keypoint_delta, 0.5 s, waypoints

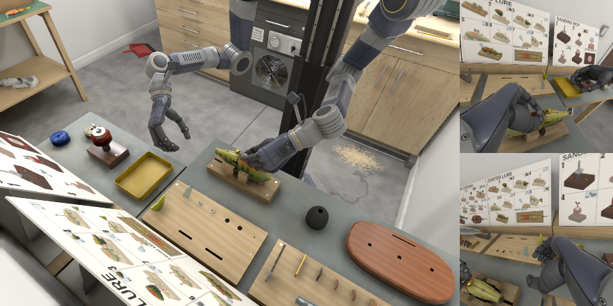R -133 583 561, 62 67 -41, -55 0 -84, 38, tips 15 20 124, 21 73 125, 4 73 125, -13 74 121, -28 76 110. L 57 594 517, -62 67 41, 55 0 83, 1, tips 16 -35 125, 16 -57 126, 7 -44 66, -10 -42 59, -22 -41 53. Base. Camera 1569, 1 75 66, 100 -2 0

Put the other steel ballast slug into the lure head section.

R500500500503500504498500496t500500500m500500500r500499500l500500500 L500501500497501496502501504t500498500i500503499m500500501r500501501l500500500 B500500500
